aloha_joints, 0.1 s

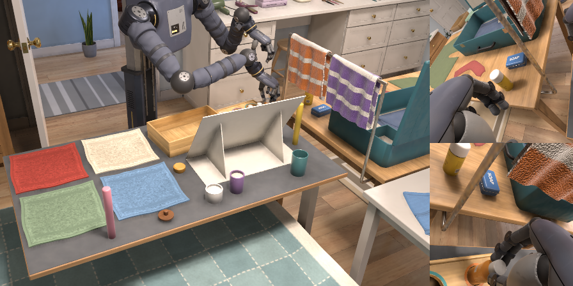R joints 56 12 -68 89 32 -72 40, 564 65 106, 0 0 -100, 87 48 0, 13, tips 15 31 124, 23 59 125, 7 59 125, -10 43 56, -22 42 51. L joints 14 32 -10 143 19 -110 38, 429 249 203, 8 1 -100, -98 -17 -8, 42, tips 15 -18 124, 24 -75 125, 6 -75 125, -10 -40 66, -21 -39 59. Torso joints 731. Base. Camera 1304 -1603 1004, -44 72 -53, 85 53 3
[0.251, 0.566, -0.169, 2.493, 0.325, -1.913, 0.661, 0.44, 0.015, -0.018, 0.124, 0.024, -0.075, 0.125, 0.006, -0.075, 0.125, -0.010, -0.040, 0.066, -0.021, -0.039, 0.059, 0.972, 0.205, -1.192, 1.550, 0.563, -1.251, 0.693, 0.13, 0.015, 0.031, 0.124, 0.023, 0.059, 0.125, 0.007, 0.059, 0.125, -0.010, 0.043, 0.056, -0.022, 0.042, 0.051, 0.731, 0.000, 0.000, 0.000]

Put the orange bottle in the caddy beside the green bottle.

[0.250, 0.566, -0.169, 2.493, 0.325, -1.913, 0.661, 0.44, 0.015, -0.018, 0.124, 0.024, -0.075, 0.125, 0.006, -0.075, 0.125, -0.010, -0.040, 0.065, -0.021, -0.039, 0.059, 0.968, 0.206, -1.193, 1.549, 0.559, -1.247, 0.693, 0.00, 0.016, 0.051, 0.118, 0.022, 0.049, 0.122, 0.006, 0.050, 0.120, -0.010, 0.043, 0.056, -0.022, 0.042, 0.051, 0.731, 0.000, 0.000, 0.000]
